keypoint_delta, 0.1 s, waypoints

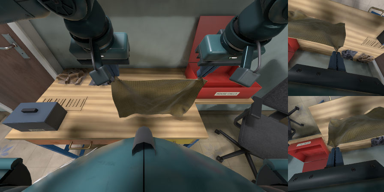R 181 191 263, 0 91 42, -100 1 -1, 2. L -90 187 263, 0 90 43, -100 0 -1, 2. Base. Head 0 49. Camera 1287, 0 75 66, 100 0 0

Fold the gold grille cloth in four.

R501503466494500499503500499 L500503466505499500496499499 B500500500 E504497
